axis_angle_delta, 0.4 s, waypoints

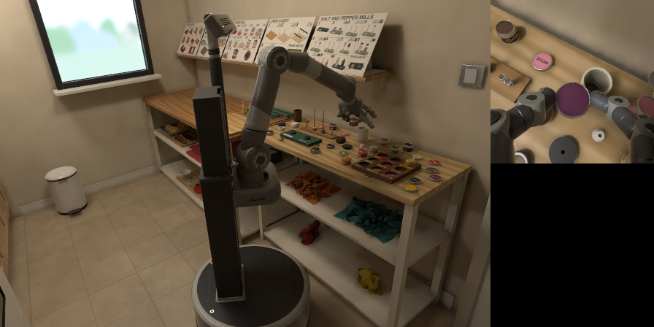R 609 340 134, 38 56 -74, 84 -54 2, 37, tips 0 -31 176, 30 94 176, 0 30 178, -30 94 176. Base. Camera 2 -1243 675, 2 91 -42, 100 -5 -8

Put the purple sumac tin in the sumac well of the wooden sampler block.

position: 5.0 -14.1 -3.1; rotation: -0.41 0.18 0.89 12.4; gripper: 2.3; thumb: 0.0 1.6 -0.5; index: 0.0 0.0 0.0; middle: 0.0 -2.4 -0.8; ring: 0.0 0.0 0.0
base: 0.0 0.0 0.0
